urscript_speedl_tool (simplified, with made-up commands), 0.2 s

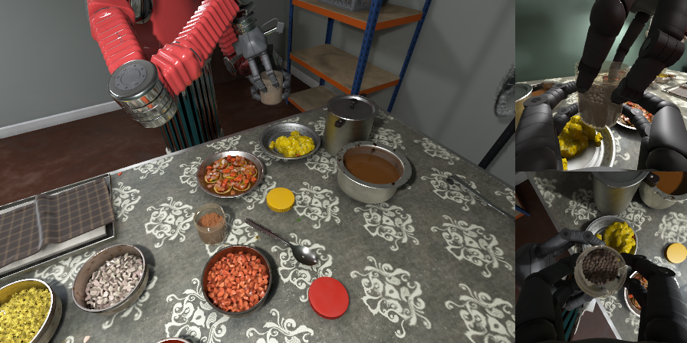R 22 334 719, 37 93 -1, -3 0 -100, 49, tips 20 -33 146, 18 32 146, -18 31 146, -18 -33 146. L 25 367 725, -1 0 -100, -100 1 1, 58, tips 18 36 146, 18 -37 146, -18 -37 146, -18 35 146. Camera 545, -3 70 72, 100 4 0

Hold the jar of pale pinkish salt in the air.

right: speedl(in_tool([0.000, 0.000, 0.000, 0.00, 0.00, 0.00]), a=5)
right: rq_move(185)
right: set_thumb([0.000, -0.005, 0.006])
right: set_index([0.000, 0.010, 0.005])
right: set_middle([0.000, 0.010, 0.005])
right: set_ring([0.000, -0.010, 0.005])
left: speedl(in_tool([0.000, 0.000, 0.000, 0.00, 0.00, 0.00]), a=5)
left: rq_move(168)
left: set_thumb([0.000, 0.000, 0.000])
left: set_index([0.000, 0.000, 0.000])
left: set_middle([0.000, 0.000, 0.000])
left: set_ring([0.000, 0.000, 0.000])
